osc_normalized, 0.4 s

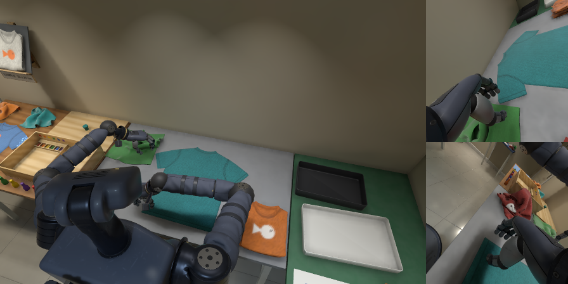R 335 160 47, 0 0 -100, -1 100 0, 50, tips 15 14 124, 21 80 125, 4 80 125, -12 80 122, -28 82 109. L 600 277 91, 2 -14 -99, -66 74 -12, 42, tips 15 -18 125, 21 -76 125, 4 -76 125, -12 -76 122, -27 -78 109. Base. Camera -108 -300 1020, 66 20 -72, 28 -96 -2

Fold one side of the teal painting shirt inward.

[0.000, 0.000, 0.000, 0.000, 0.000, 0.000, -0.06, 0.000, 0.000, 0.000, 0.000, 0.000, 0.000, 0.000, 0.000, 0.000, 0.000, 0.000, 0.000, 0.000, 0.000, 0.000, 0.088, -0.200, 0.117, 0.145, 0.004, -0.202, 0.13, 0.000, 0.000, 0.000, 0.000, 0.000, 0.000, 0.000, 0.000, 0.000, 0.000, 0.000, 0.000, 0.000, 0.000, 0.000, 0.000, 0.000, 0.000]
